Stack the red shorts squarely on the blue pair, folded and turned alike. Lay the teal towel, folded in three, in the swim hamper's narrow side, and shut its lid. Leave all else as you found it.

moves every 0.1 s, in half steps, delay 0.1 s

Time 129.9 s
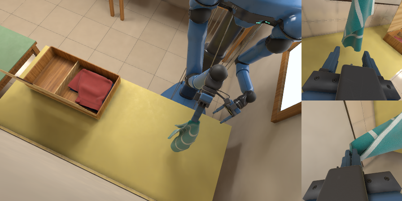C566 R571705313465557426535582546006e590745389 L629769338419531451448500585060e691769443

R480512480502512484500 L479504494502496501500
R480510480500510483500 L479504494500496500503
R480510480500510483500 L479504494
R482510479502512484500 L479504494500498500500
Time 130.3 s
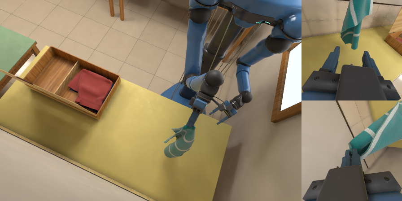C566 R566708308466562429549576543006e586742387 L623771336420532449446499584060e694769441

R480508478502512484500 L479504494501496498500
R482508481500512483500 L479504494
R481508482500512483500 L479504494500498500500
R482504481500512483500 L479502494500496500500
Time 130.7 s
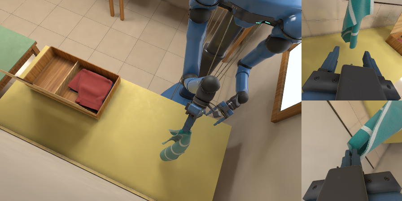C566 R561710303468567433562568538006e583739384 L618772335421532448444500583063e696770438

R483504481502512484500 L479504494
R483504483504512484500 L479504494500498500503
R482504485505512485500 L479504492500496500500
R482506485505514485500 L479504494
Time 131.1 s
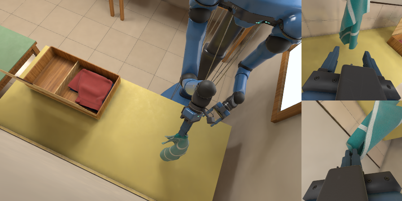C566 R557711299470572438574559533006e580735382 L614773333423532446442500582063e697771434

R482504485505514487500 L479504494501498498500
R484504486507514488500 L479504494501496498500
R484504486507514486500 L479502494
R484502486505514485500 L479502494500498500500
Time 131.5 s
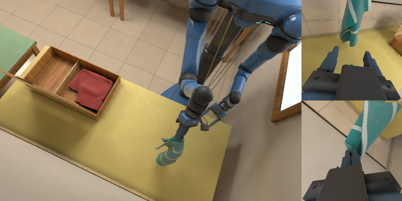C566 R553713295472578445583549527006e577730378 L609774332424533444440500580066e697772430

R484502486505514487490 L479504494500496500500
R484504486507514488500 L479504494500496500503
R486504486507514486500 L479504492
R487502489505514485500 L479504494501498498500
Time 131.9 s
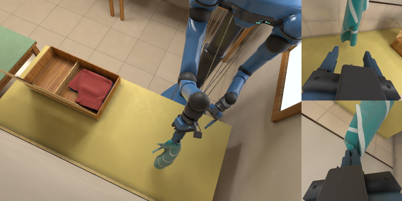C566 R549714292475584452590538520005e574723375 L604775330426533442438500579066e696772427

R485500488505514487500 L479504494
R485500488507514488500 L479504494502498501500
R487502489507514488500 L479504494502496501500
R487500489505514487500 L479502494500496500500
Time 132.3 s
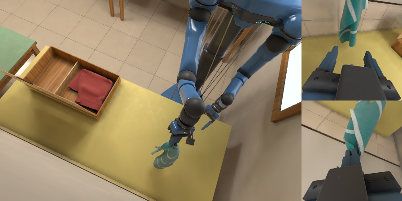C566 R546715289479589459595528511005e570716373 L599776329427534441437499578069e694773423

R490498492504510489500 L484502496
R493498495503506492500 L490502498
R498498499501504496500
hold
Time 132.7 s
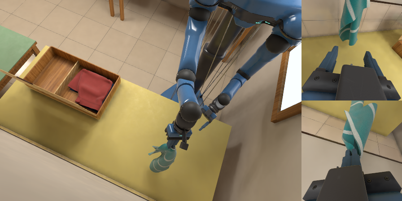C566 R544715287483591463598521505005e568710371 L596776328428534440436500577069e692773420

R502498501
hold
hold
R500500500
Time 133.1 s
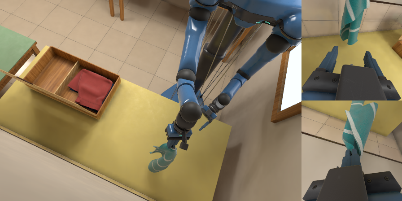C566 R544715287483591463598521505005e568710371 L596776328428534440436500577069e692773420

hold
R500500500
hold
hold
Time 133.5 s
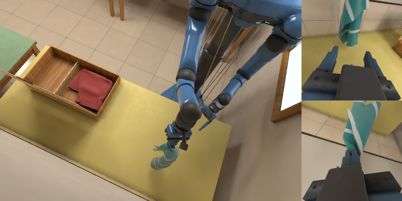C566 R544715287483591463598521505005e568710371 L596776328428534440436500577069e692773420

hold
hold
hold
hold
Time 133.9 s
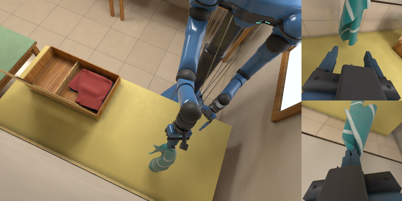C566 R544715287483591463598521505005e568710371 L596776328428534440436500577069e692773420

hold
hold
hold
hold
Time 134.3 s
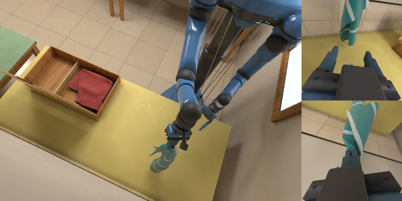C566 R544715287483591463598521505005e568710371 L596776328428534440436500577069e692773420

hold
hold
hold
hold
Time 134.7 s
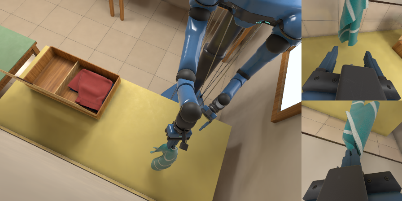C566 R544715287483591463598521505005e568710371 L596776328428534440436500577069e692773420

hold
hold
hold
hold
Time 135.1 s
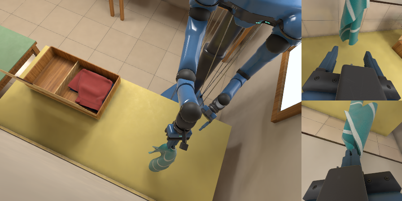C566 R544715287483591463598521505005e568710371 L596776328428534440436500577069e692773420

hold
hold
hold
hold
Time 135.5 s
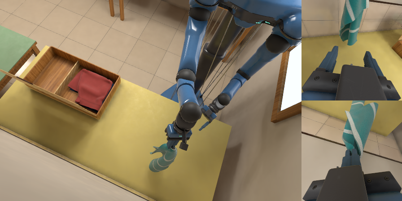C566 R544715287483591463598521505005e568710371 L596776328428534440436500577069e692773420

hold
hold
hold
hold
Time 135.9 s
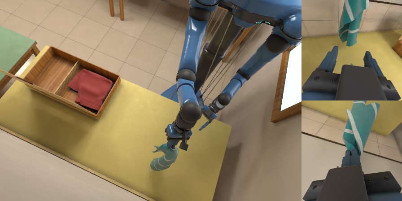C566 R544715287483591463598521505005e568710371 L596776328428534440436500577069e692773420

hold
hold
hold
hold
